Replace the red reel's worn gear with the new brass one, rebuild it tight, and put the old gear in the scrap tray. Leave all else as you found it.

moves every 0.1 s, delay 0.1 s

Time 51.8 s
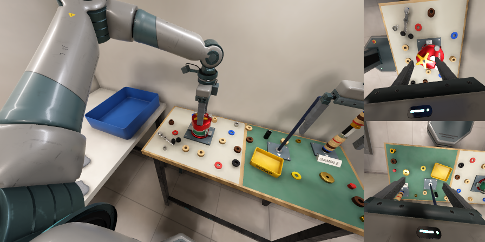C543 R614585319500600500410500544128e653537246 L521603364500600500536500593072e441510354

L496500497500569500500e494517507
L496499498500571500500e494517506
L496499498500572500500e494515505
L496499498500572500500e494517506
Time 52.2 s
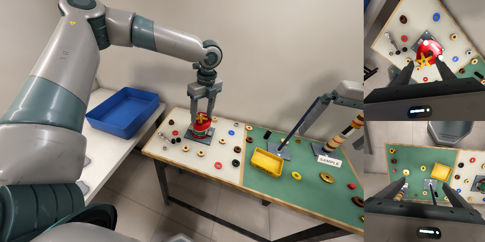C543 R614585319500600500410500544128e653537246 L521603363500600500591500541072e438514356

L496499499500573500500e495517506
L496499500500573500500e495515505
L496500500500573500500e496516505
L496499501500572500500e497514504
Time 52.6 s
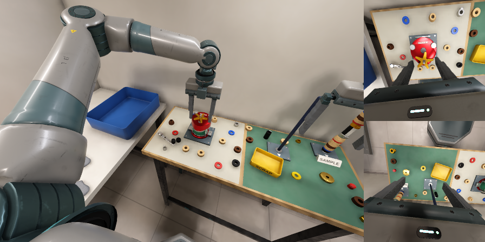C543 R614585319500600500410500544128e653537246 L520603363500600500591500459072e436519357

L497499502500572500500e497514504
L497499503500572500500
L498500503500573500500
L499500503500573500500e501513504
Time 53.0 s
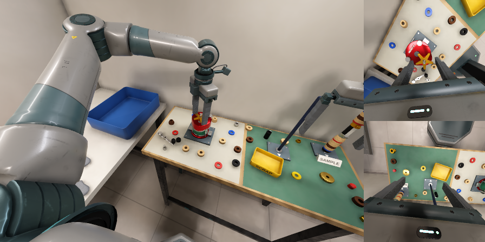C543 R614585319500600500410500544128e653537246 L519603364500600500531500405072e434523358

L500499503501573500500
L501499503501572500500
L501499502501572500500e502511503
L501500502500572500500
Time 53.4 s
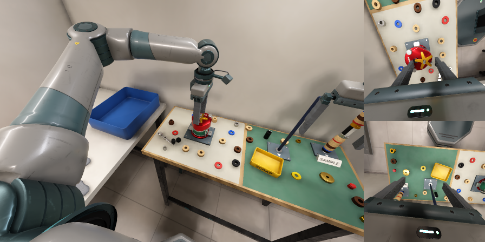C543 R614585319500600500410500544128e653537246 L519603365500600500449500414072e434528360

L502499501500573500500
L503499500500573500500e505511503
L503499499500573500500
L503499499500572500500e504507502
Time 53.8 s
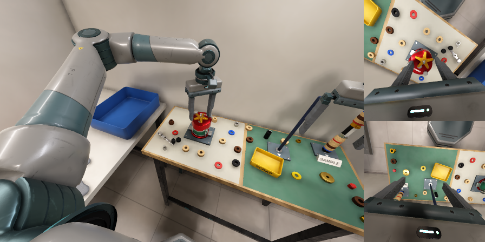C543 R614585319500600500410500544128e653537246 L520603366500600500402500480072e435531361

L503499499500571500500
L502499499500556500500
L501499499500533499500
hold
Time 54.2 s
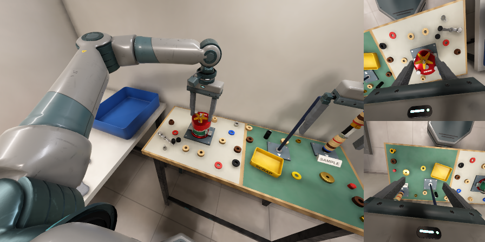C543 R614585319500600500410500544128e653537246 L521603366500600500415500553072e436534361

hold
hold
L500499499500500500460
L500499499500500500460
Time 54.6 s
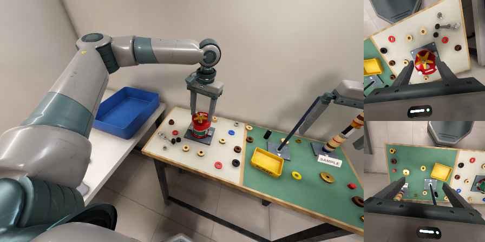C543 R614585319500600500410500544128e653537246 L521603366500600500418501558072e436535361

L500499499500500500460
L499499499500500500490
L499499499500499500490
L498499499500483500490
L497499500500461500500e501494499
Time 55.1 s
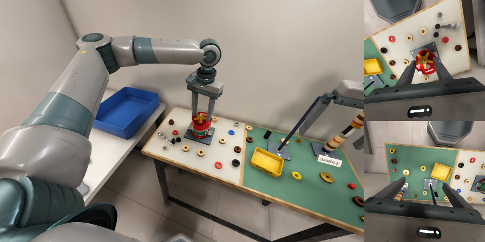C543 R614585319500600500410500544128e653537246 L521603366500600500418501557059e436535361

L496499500500441500500
L496499499500431501500
L496499499500428501500e499491498
L496499498500427500500e500491498
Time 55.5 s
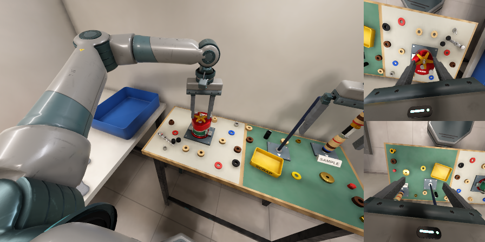C543 R614585319500600500410500544128e653537246 L520603366500600500400500496059e435533361

L496499497500427500500e500491498
L496499497500428500500e500491498
L497499496500428500500e502491498
L498499496500428500500e502491498
